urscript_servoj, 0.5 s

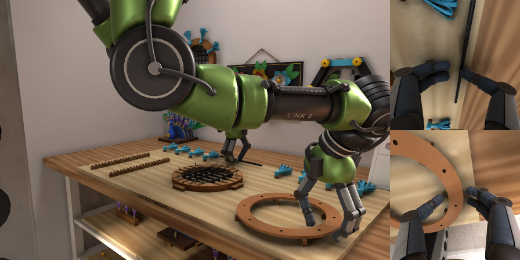R joints 34 -8 94 37 -102 69, 364 -333 776, 0 0 -100, -17 -98 0, 43, tips 0 -31 145, 12 30 146, -12 30 146. L joints -12 30 39 -14 -29 -159, 673 103 753, 2 0 -100, 100 -3 2, 16, tips 0 17 129, 12 -16 130, -12 -16 131. Torso joints 694. Base. Camera -182 -543 1048, 70 70 -17, 70 -71 -2
servoj([0.5909, -0.1363, 1.6414, 0.6462, -1.7828, 1.2035]) # right
rq_move(168) # right
set_thumb([0.000, -0.031, 0.145]) # right
set_index([0.012, 0.030, 0.146]) # right
set_middle([-0.012, 0.030, 0.146]) # right
servoj([-0.2174, 0.5255, 0.6877, -0.2488, -0.5116, -2.7795]) # left
rq_move(222) # left
set_thumb([0.000, 0.017, 0.129]) # left
set_index([0.012, -0.016, 0.130]) # left
set_middle([-0.012, -0.016, 0.131]) # left
set_torso([0.694])
set_base([0.000, 0.000, 0.0000])

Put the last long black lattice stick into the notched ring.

rq_move(167) # right
set_index([0.012, 0.029, 0.146]) # right
servoj([-0.2142, 0.5853, 0.5743, -0.2684, -0.4622, -2.7578]) # left
rq_move(221) # left
set_thumb([0.000, 0.018, 0.129]) # left
set_middle([-0.012, -0.016, 0.130]) # left
set_base([0.000, 0.000, 0.0001])
